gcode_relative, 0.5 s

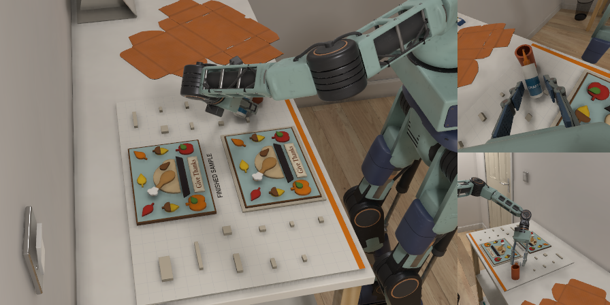R 430 -201 44, -48 -55 -69, -75 66 0, 52. Base. Camera 711 1060 1018, -14 -74 -66, -98 20 -1

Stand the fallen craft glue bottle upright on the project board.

G91 G1 X-2.4 Y-2.4 Z-2.3 A0.0 B0.0 C0.0 S24.2
